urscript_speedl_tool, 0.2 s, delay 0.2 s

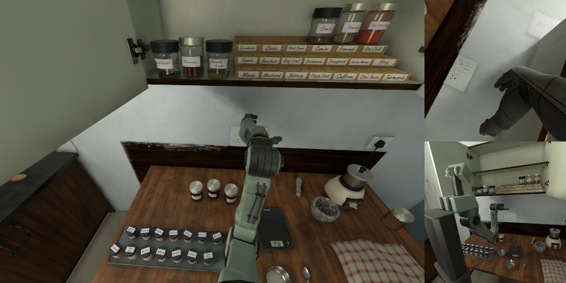R 199 341 495, 73 27 63, -65 -2 76, 98, tips 20 -3 149, 27 114 150, 5 115 150, -16 115 146. Base. Head 24 38. Camera 904, 0 62 79, 100 0 0

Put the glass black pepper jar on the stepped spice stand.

speedl(in_tool([0.207, 0.107, -0.044, 0.16, -0.04, 0.05]), a=5)
rq_move(38)
set_thumb([0.000, 0.000, 0.000])
set_index([0.000, 0.000, 0.000])
set_middle([0.000, 0.000, 0.000])
set_ring([0.000, 0.000, 0.000])
set_base([0.000, 0.000, 0.00])
set_head([0.00, 0.00])
